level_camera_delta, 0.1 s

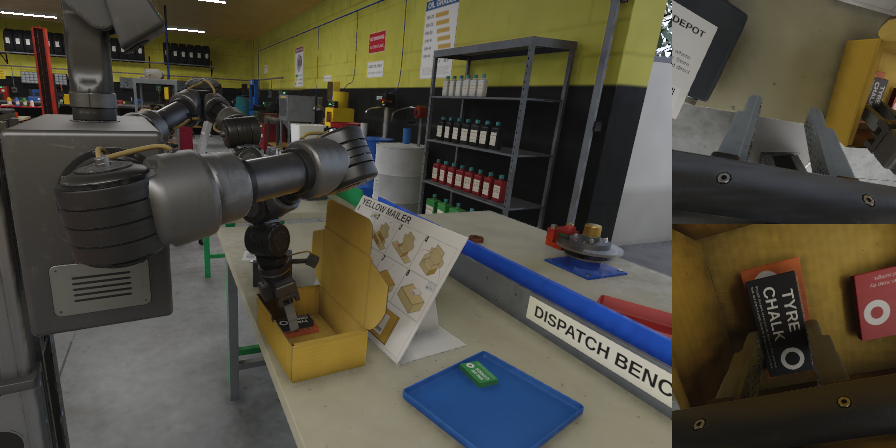R -83 495 901, 23 97 12, 43 0 -90, 38. L -163 365 1087, 28 96 -10, 39 -21 -90, 40. Base. Camera 1327, 1 28 96, 100 -5 0

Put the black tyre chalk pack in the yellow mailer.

R500499499500500500498 L500500500
